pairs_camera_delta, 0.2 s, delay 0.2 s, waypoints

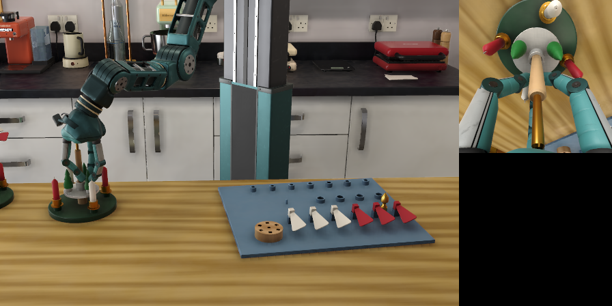R -337 51 1299, -1 94 35, 90 -14 41, 11, tips 0 -13 152, 12 7 152, -12 7 152. Base. Camera 600, 1 -94 -35

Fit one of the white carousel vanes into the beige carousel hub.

position x=+0 y=-15 z=-5 rotation rx=+0.0 ry=+0.2 rz=-0.4 grip=+10 thumb thumb_x=+0 thumb_y=-5 thumb_z=+0 index index_x=+4 index_y=+2 index_z=+0 middle middle_x=-4 middle_y=+2 middle_z=+0 | base forward=+1 left=+0 turn_left=+0.0
